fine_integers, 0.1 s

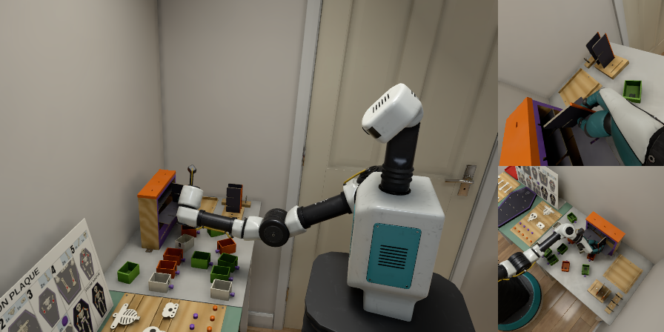R 727 -339 144, 86 -31 -40, -47 -78 -41, 0, tips 11 49 121, 24 55 125, 9 65 129, -10 43 56, -22 42 51. Base. Camera 133 800 831, 25 -89 -39, -96 -29 5
72715,-33913,14421,-23715,10147,-16854,0,1068,4876,12144,2359,5540,12535,882,6499,12947,-998,4349,5569,-2185,4168,5053,0,0,0

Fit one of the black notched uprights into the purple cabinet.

72833,-33276,14552,-23599,11020,-16879,0,1662,5754,11790,2256,5035,12383,600,4972,12377,-1010,4373,5550,-2147,4168,5052,14,-6,1
